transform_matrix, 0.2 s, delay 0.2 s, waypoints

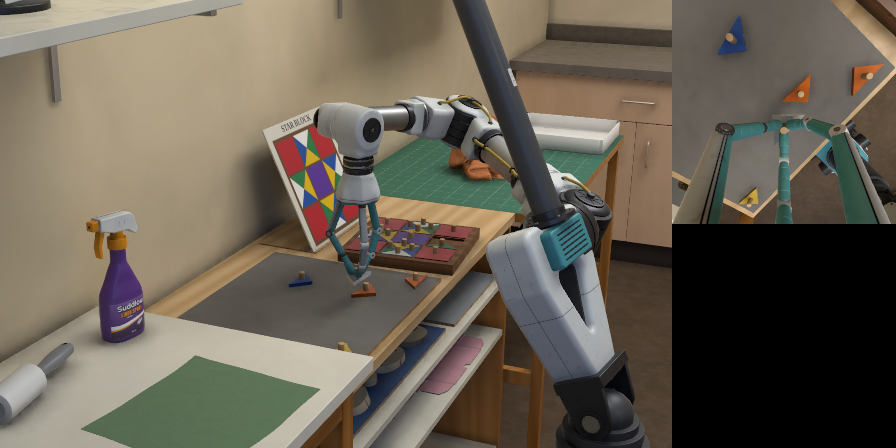R 525 -8 840, 0 0 -100, -96 -28 0, 7, tips 0 -10 199, 8 5 199, -9 5 199. Base. Camera -509 1644 1590, 52 -79 -32, -84 -55 0
matrix: 0.280 -0.960 0.004 0.525 -0.960 -0.280 -0.001 -0.008 0.003 -0.004 -1.000 0.840; gripper: 0.007; thumb: 0.000 -0.010 0.199; index: 0.008 0.005 0.199; middle: -0.009 0.005 0.199
base: 0.000 0.000 0.000

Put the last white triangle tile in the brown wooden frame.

matrix: 0.280 -0.960 -0.003 0.528 -0.960 -0.280 0.001 -0.176 -0.002 0.003 -1.000 0.844; gripper: 0.000; thumb: 0.000 0.001 0.195; index: -0.008 -0.004 0.192; middle: 0.006 -0.005 0.192
